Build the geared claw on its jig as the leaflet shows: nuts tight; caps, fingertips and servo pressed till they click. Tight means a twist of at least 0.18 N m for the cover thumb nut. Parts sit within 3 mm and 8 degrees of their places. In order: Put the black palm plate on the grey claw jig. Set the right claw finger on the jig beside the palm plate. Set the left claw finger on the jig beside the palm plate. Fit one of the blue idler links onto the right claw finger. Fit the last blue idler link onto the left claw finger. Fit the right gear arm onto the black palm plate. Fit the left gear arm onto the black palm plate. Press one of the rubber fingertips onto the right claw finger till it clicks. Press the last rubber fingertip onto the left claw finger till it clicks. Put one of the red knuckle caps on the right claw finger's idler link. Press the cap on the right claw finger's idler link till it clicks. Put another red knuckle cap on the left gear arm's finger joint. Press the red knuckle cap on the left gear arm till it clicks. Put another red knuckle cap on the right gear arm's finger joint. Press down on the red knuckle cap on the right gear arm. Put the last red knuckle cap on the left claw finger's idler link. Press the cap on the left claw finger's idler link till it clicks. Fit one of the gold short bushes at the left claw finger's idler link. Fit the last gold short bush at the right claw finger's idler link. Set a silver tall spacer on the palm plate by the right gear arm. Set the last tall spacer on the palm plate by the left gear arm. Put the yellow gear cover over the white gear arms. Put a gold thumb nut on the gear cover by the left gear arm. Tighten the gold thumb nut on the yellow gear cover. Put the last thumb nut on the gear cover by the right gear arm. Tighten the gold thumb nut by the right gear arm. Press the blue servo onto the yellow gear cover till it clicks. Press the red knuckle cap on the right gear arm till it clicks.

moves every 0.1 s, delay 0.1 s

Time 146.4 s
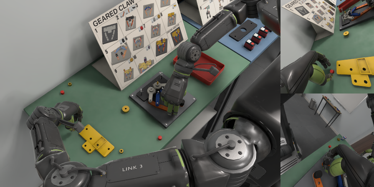C555 R528721383495600493458492409008t515535624i523558625m506558625r490543556l478542550e596653451 L438720366500600500474500403022t515472624i524435625m506434625r490460566l479461560e464641285

R503501500
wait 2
Rt501508498i499495499m500496499 L502502499
Rt501500500i500499500m500499500 L502505499500500501500
Rt500498500i500502500m500502500 L502508499
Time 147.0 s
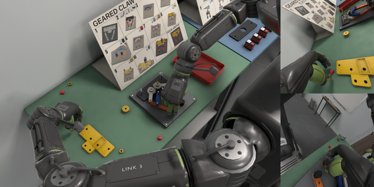C555 R528720383495600493458492409009t515535624i524559626m506558625r490543556l478542550e596653451 L438721366500600500474500403022t515472624i524435625m506434625r490460566l479461560e464642285

R503500500t500496500i500504500m500504500 L502509500
R503490500t500495500i500506500m500506500r500499502l500499501 L501508500
R504478501i500506500m500506500r501496503l501498505 L501505500
R513474509501502500500i500503499m500504499r500499505l500499504e514480508 L502502500
